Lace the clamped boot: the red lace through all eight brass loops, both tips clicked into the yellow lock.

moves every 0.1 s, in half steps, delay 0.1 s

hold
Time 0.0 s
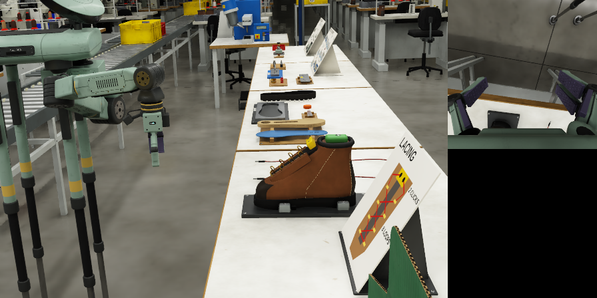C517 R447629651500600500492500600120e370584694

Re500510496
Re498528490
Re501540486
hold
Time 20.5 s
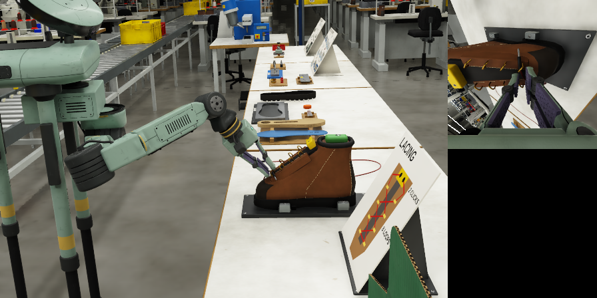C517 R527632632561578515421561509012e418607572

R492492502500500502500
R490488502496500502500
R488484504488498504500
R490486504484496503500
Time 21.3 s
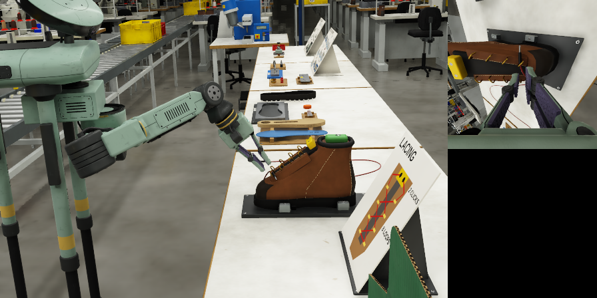C517 R524628633558581506419559499012e420598573

R500500500
hold
hold
hold
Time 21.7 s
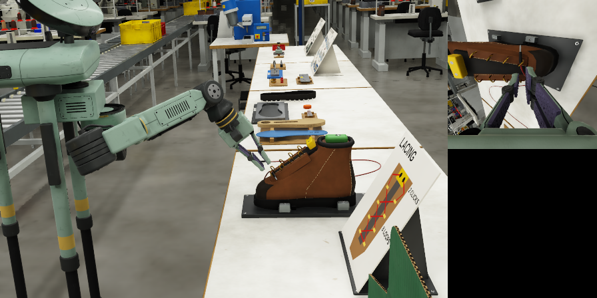C517 R524628633559581505419559499012e420598573

R502500490504496502512
R505502478508492504500
R510502460514488509500
R512504450518484511500
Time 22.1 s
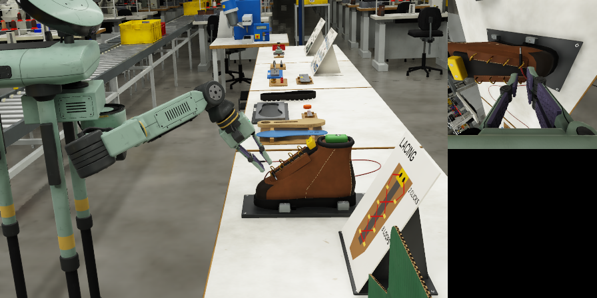C517 R524629631557582509418558498020e419600573

R512504444520482511500
R512504446520482509500
R514508456520482509500
R513512470520482511500
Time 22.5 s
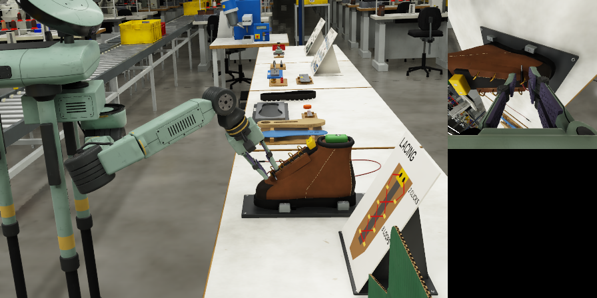C517 R527629620549583526415552495024e419609571

R511514486516486509500
R508510496512490506500
R504508502506494504500
hold
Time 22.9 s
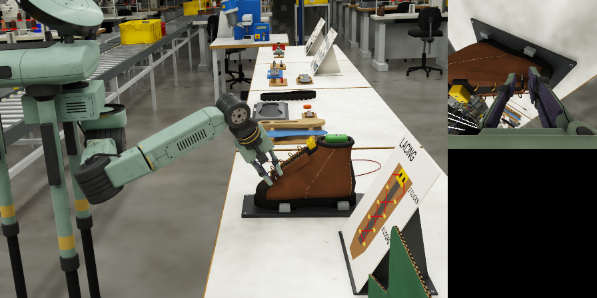C517 R530632616539582542412547491024e424615572

R502502502
R502500500500500500500
R500500500
hold
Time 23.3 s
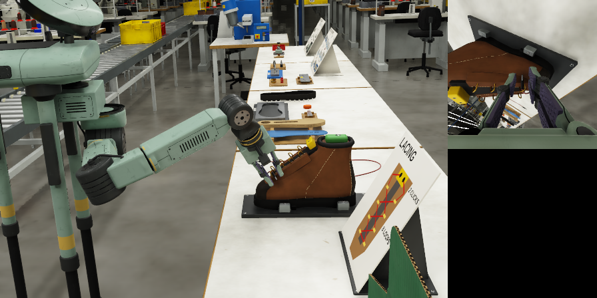C517 R530632617539582542412546491024e424615572

hold
hold
R502506502500500500489
R506510504
R506512506
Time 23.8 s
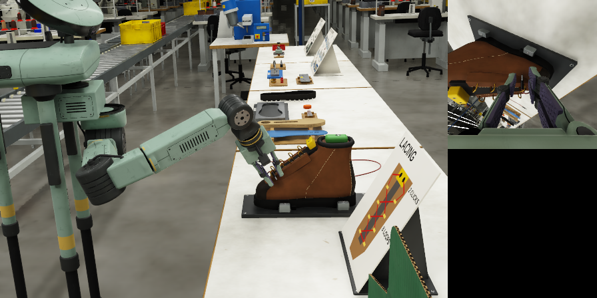C517 R530633617538582542412546491023e424616572

R506512506
R504510504
R504508504
R502506502
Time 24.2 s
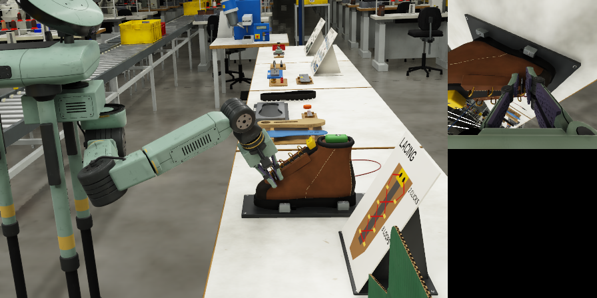C517 R531635618538582543412546491013e425617572

R502504502
hold
hold
R500500500500500500487
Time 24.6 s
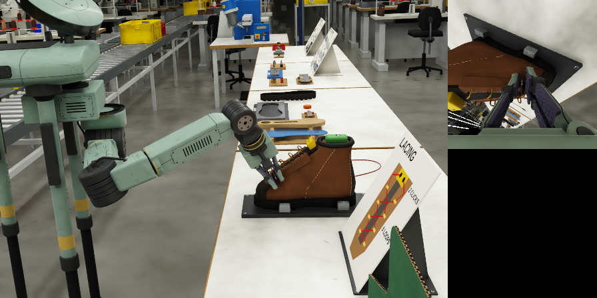C517 R531636618538582542412546491013e425617572

hold
hold
hold
hold
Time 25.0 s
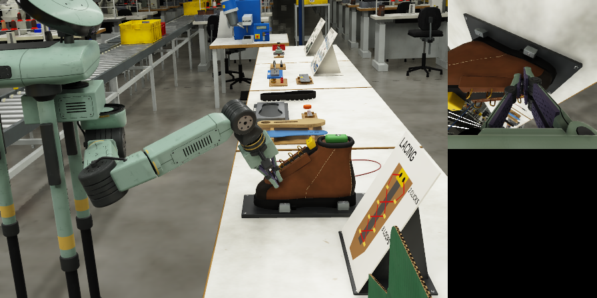C517 R531636618538582542412546491003e425617572

hold
hold
hold
hold
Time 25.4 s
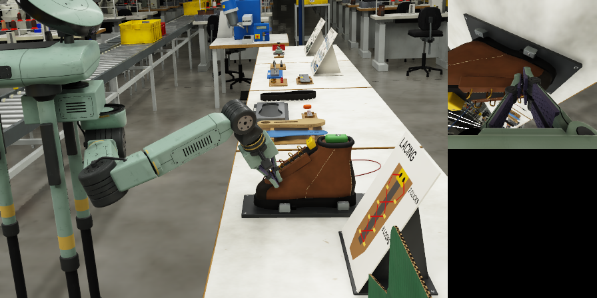C517 R531636618538582542412546491003e425617572

hold
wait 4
R500498494
R501498484
R495496468498504504500
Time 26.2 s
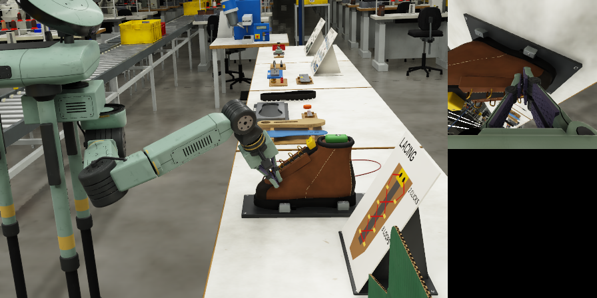C517 R531636618538582542412546491003e425617572

R490496450494508510500
R481502425489514516500
R474514403483518523500
R466522385479522529500
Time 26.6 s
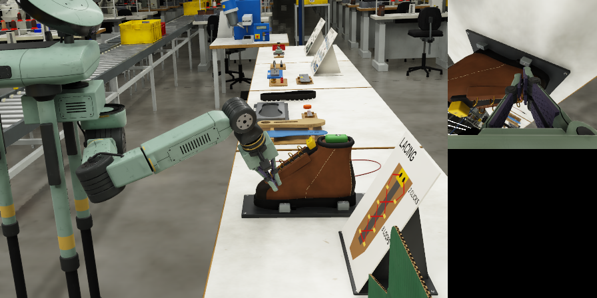C517 R530635608535586537409540494003e424613572

R465526379479524531500
R463532376479524531500
R463534380479522529500
R466538389481518523500e508490502
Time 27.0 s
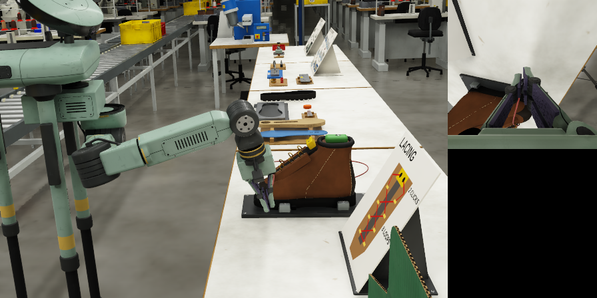C517 R523641583521596520402520505003e422605572

R468542397483516519500
R470546397485514517500
R472544401487512516500
R475542417489510514500
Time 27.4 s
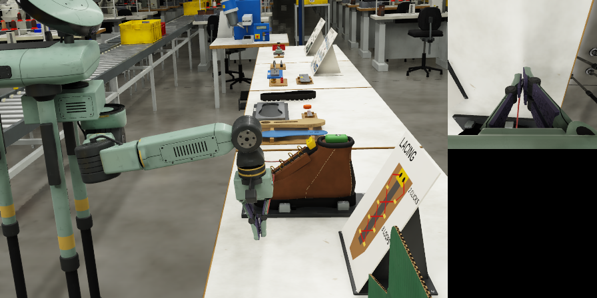C517 R516650558507600506401506516003e425604573

R480538439490510512500
R493530478
R502522510
R505516524
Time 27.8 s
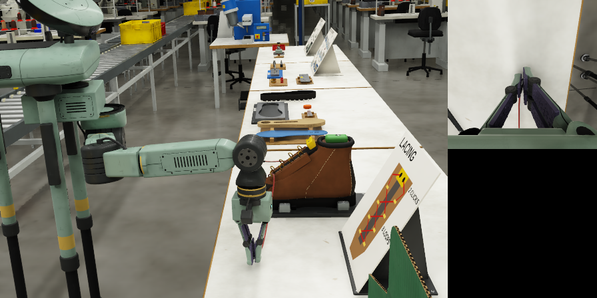C517 R513657548500600501402500521003e426605573

R505512520500500500510
R504508512
hold
hold
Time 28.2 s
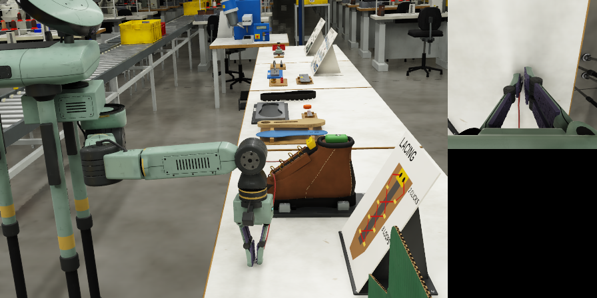C517 R513660552500600500402500522011e426606573

hold
hold
hold
hold
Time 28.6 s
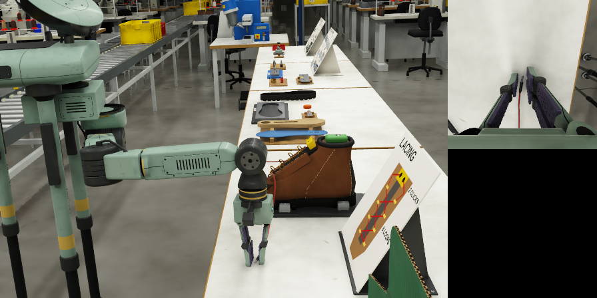C517 R513660552500600500402500522016e426606573

hold
hold
R502492506500498500500
R503478516500494502518
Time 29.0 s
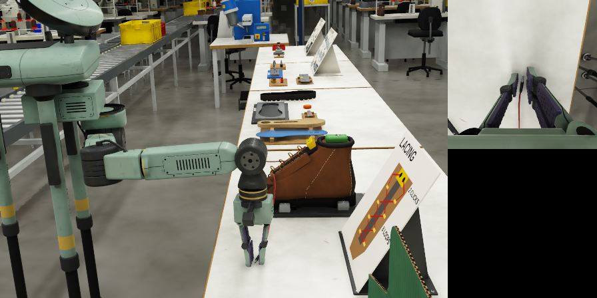C517 R513660552500600500402500522016e426606573

R507454536500478500500
R508434556500460500500
R507418572500442500500
R511410586500430500500
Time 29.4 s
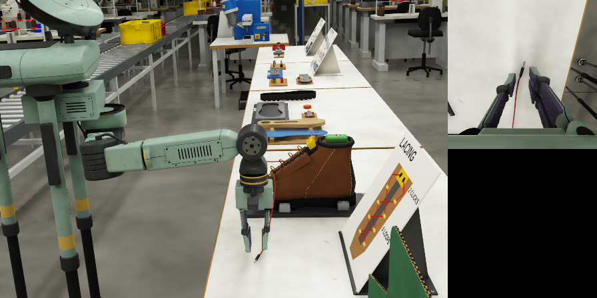C517 R514651559500600500400500506030e426601574

R512412597500420500500
R512422605500414502500
R514434611500408502500e523456519
R516444615502404502500e529456521
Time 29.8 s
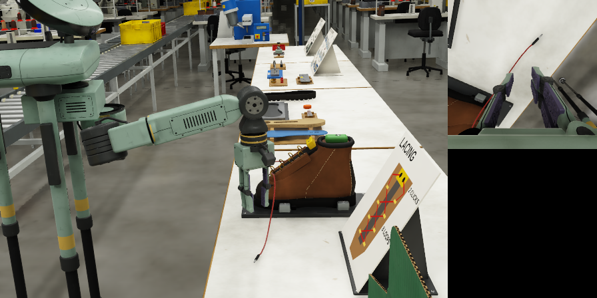C517 R516633579500600499412500452034e428593576

R516450617502402500500e537474517
R516456619502402500500
R518464617502402500500
R518470617502402502500
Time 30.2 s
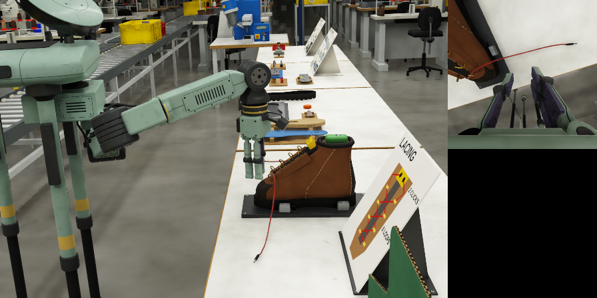C517 R519622603501600499465500406034e435587580

R518474619500400502500
R516480617500404500500e555480532
R518486619502402500500e557478538
R518490619502402500500
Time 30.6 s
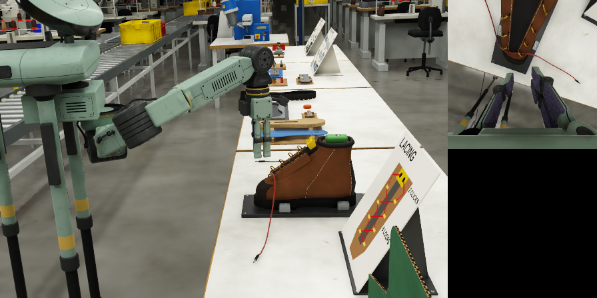C517 R522616628500600499535499406034e448585586

R520498617502402500500
R520502617502402500500
R520508619500400500500e576510555
R520512617500402500500e564492560
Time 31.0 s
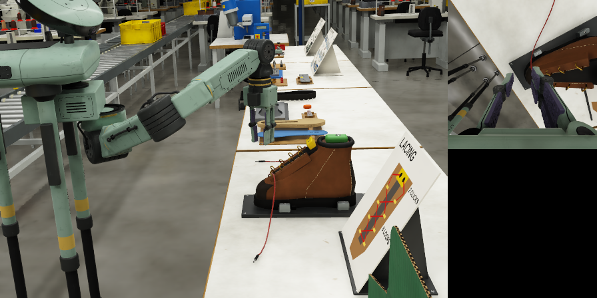C517 R525615653500600500588500453034e463585595

R520518617500402500500e562496564
R520522613502404500500
R522528615502404500500
R522534617502402500500e563522576
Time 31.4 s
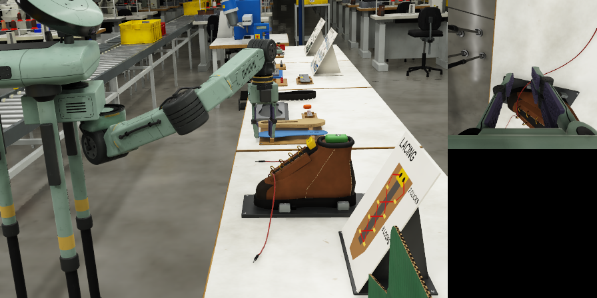C517 R529619677500600499598501522034e476585610

R522540617502402498500e551508578
R522546615502402498500e547512582
R522554615500404498500
R522560609500412498500
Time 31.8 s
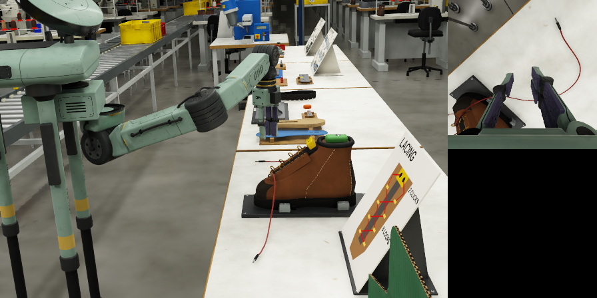C517 R533627702499600500559500581034e488589627

R518562597502432498500
R515560577502458498500
R514562563502478498500
R514560557
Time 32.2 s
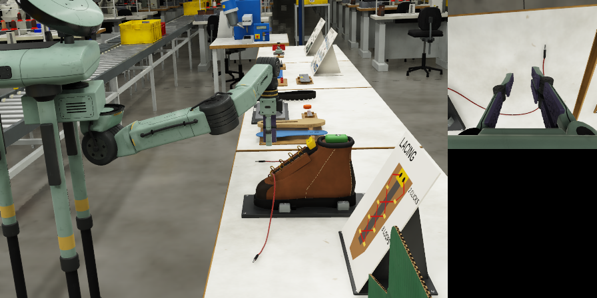C517 R536639722499600500513501599034e496596644

R512562552500498500500
R510558550500498500500
R509546538500498498500
R507530526502498498500
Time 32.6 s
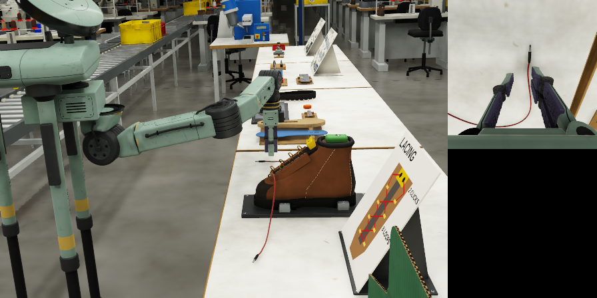C517 R538652734499600499508501600034e498603654

R504516512
hold
R500500500
hold
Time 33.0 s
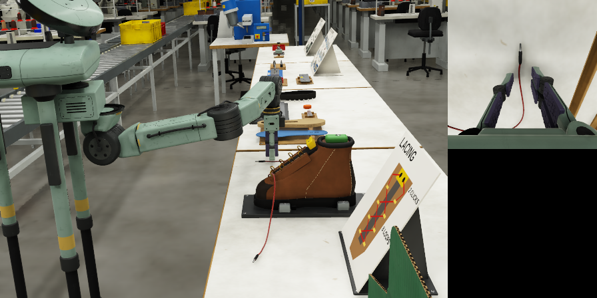C517 R539656738500600500507500600034e499605657

hold
R492506496500504500482
R482514491500506500500
R484518493
R494516498
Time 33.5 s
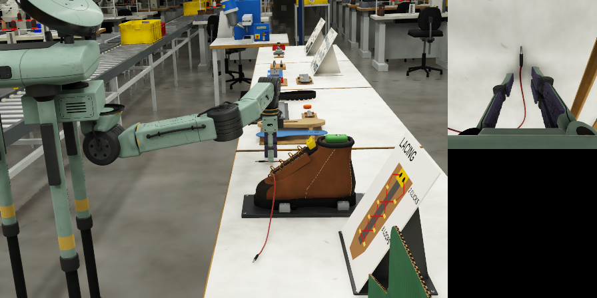C517 R537658737500600500509500600034e499605655

R500510500
hold
hold
R500504500500500500475
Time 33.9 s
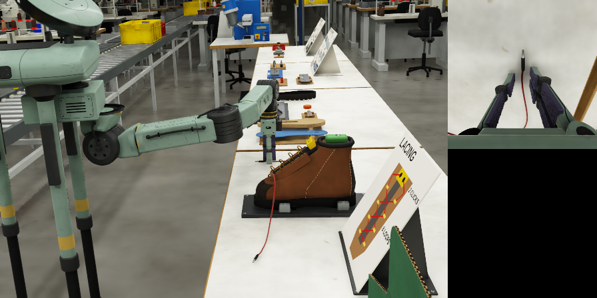C517 R536660736500600500510500600021e499606655

R500502500
hold
hold
hold
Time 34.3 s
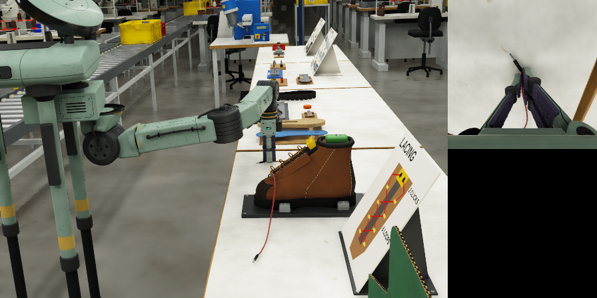C517 R536660737500600500510500600003e499606655

hold
hold
hold
hold
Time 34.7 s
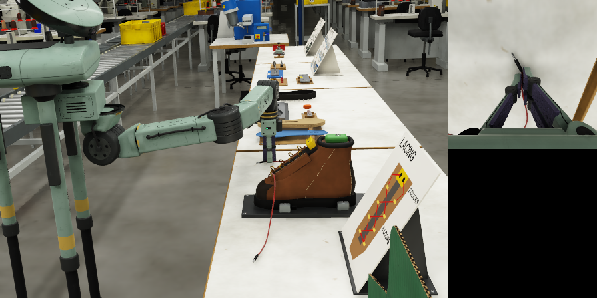C517 R536660736500600500510500600002e499606655

hold
hold
hold
R498486496500506500500
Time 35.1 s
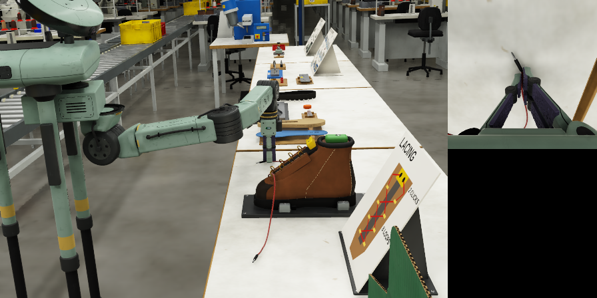C517 R536660736500600500510500600002e499606655

R494470488500514500500
R483446469500532500500
R472428451500550498500
R461422428500566498500
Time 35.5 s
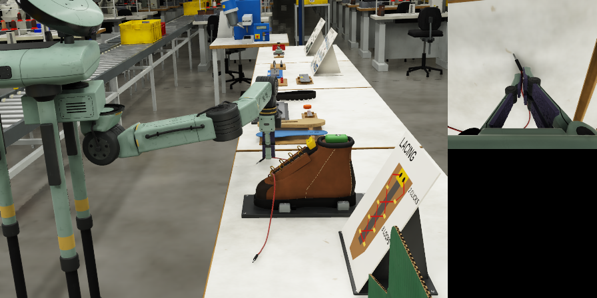C517 R534652732501600500526500597002e497600648

R453432412500570498500
R448444400500570498500
R446454396500568498500
R446462392502566496500
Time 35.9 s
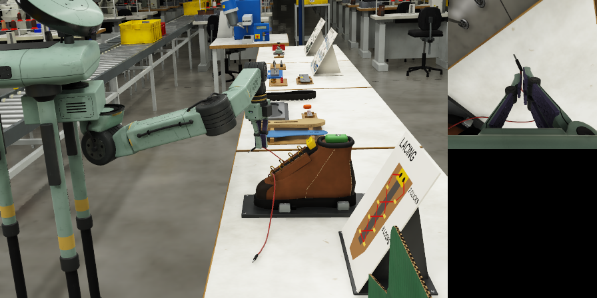C517 R526640716504600500564497577002e492593633

R448466390502564496500
R448470388502564494500
R450474386502564494500
R450476382504566492500
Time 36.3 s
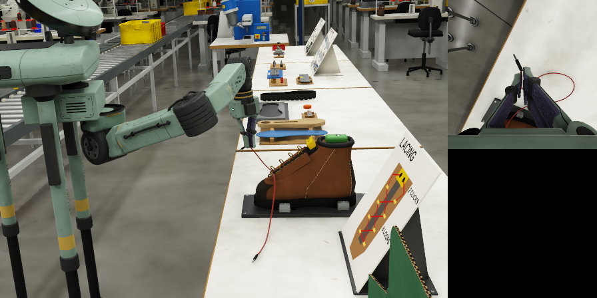C517 R514632690509600500594491534002e473586605

R452478382504568490500
R456482382506570488500e385496418
R462484384509572486500e381504425
R470486385513576484500
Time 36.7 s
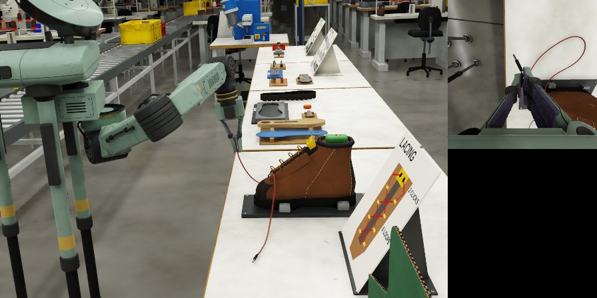C517 R506628669516599499598484491002e456584591

R476488389515580481500
R486490401517580479500
R495494414519578477500
R509498428521578475500
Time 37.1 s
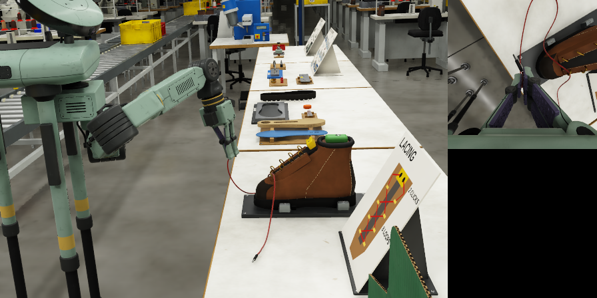C517 R502625646528596497575476439002e430587579

R518500445523576473500
R531504461523566475500
R541510474519552477500
R545518486513532484500
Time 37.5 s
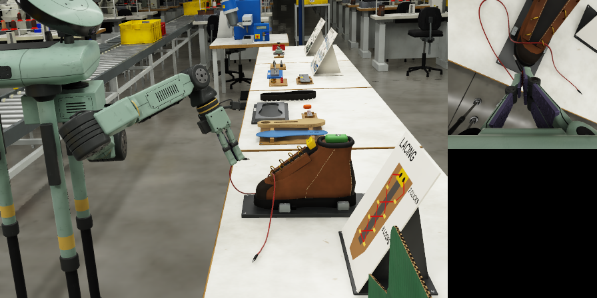C517 R505625634543590494528480406002e416589576

R540522496506516492500
R528520499
R516514501
R506508500
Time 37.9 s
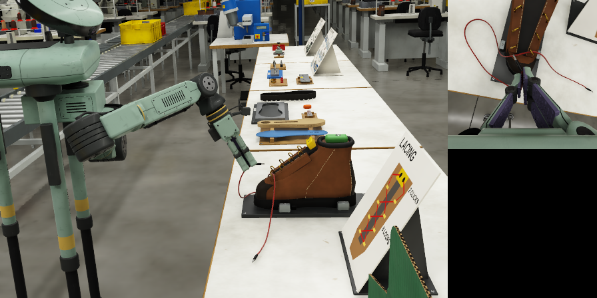C517 R514629632548588492512485402002e419590576

R502504500
hold
hold
hold
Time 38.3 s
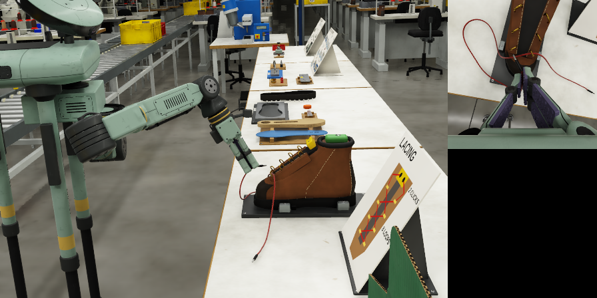C517 R515630632548587492512485402002e420590575

hold
hold
hold
R506506498
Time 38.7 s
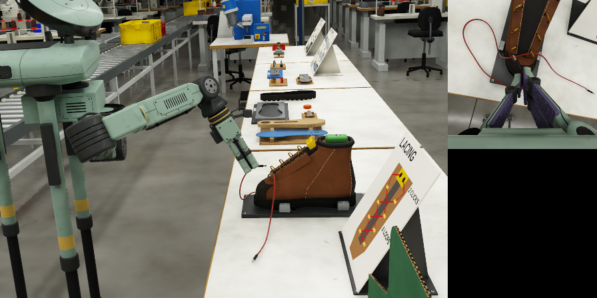C517 R515630632548587492512485402002e420590576

R510512496
R512510498
R510506500
R512504502500500496500
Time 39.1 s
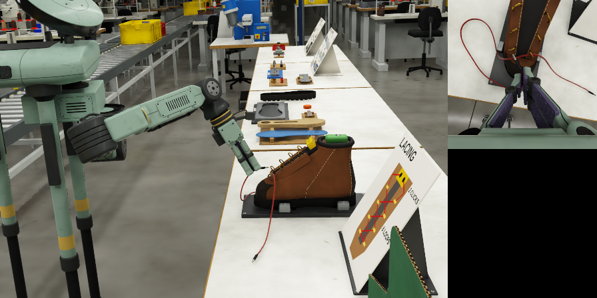C517 R517632632548588492512485402002e422591575

R514506505500498494500
R514506507500498490500
R514506507500498488500
R514504505498498494500
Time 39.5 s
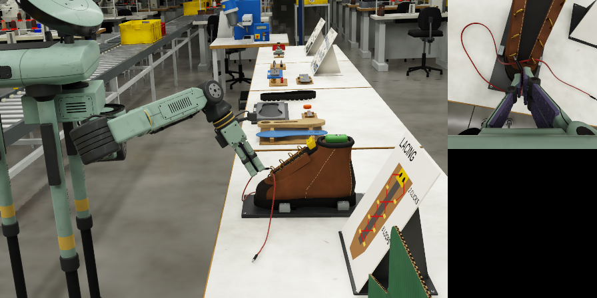C517 R519633633551586493512484402002e422592575

R512504502496496504500
R512500502491492514500
R510500502487490522500
R510498500485490523500
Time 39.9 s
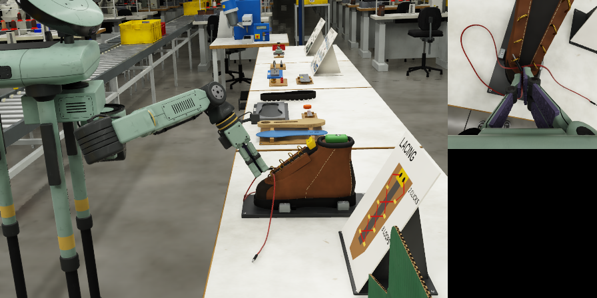C517 R522634633549587491517481403002e428589577

R510498502485490523500
R508496502485492521500e551492516
R506498502485494519500e554510512
R504500502487494518500
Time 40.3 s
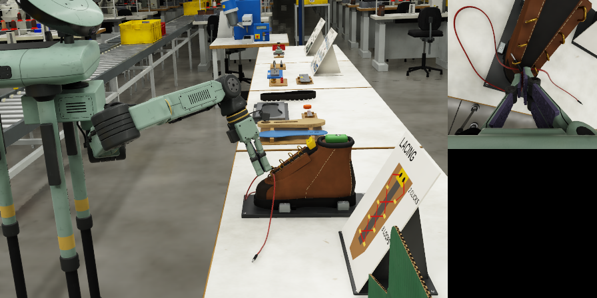C517 R523633634536592485526475407002e436586581

R504500502489496516500
R508498502494502510500
R510498502500504504500
R512498500498498500500
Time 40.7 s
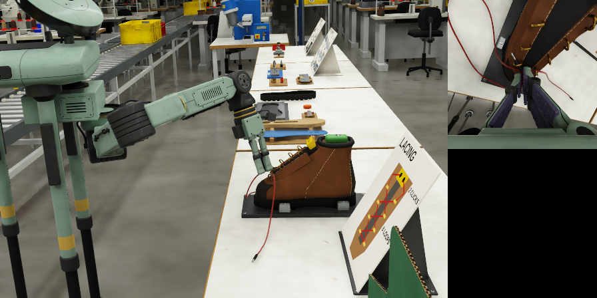C517 R525633634527594479531471410002e444585584

R512498502494488496500
R508498502490482496500
R504498502490482496500
R504498502490482498500
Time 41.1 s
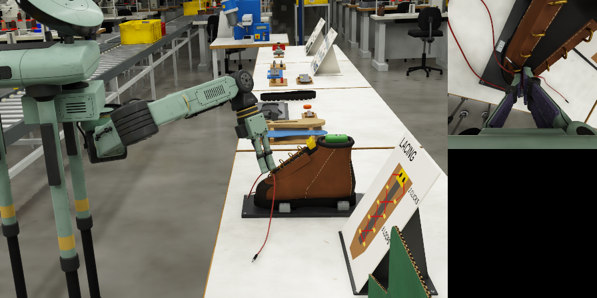C517 R527633635529593478537467413002e445584585

R504498502490482498500
R502500502494488498500
hold
hold
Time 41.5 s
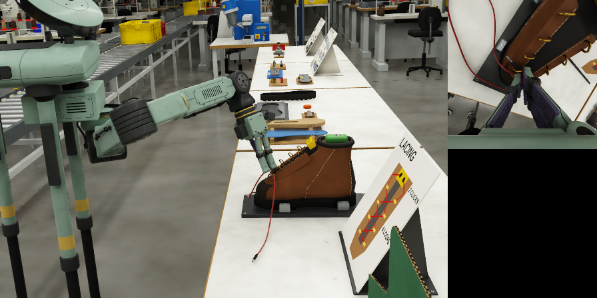C517 R527633635534591475545461420002e444584585

hold
R500500502500500500510
hold
hold
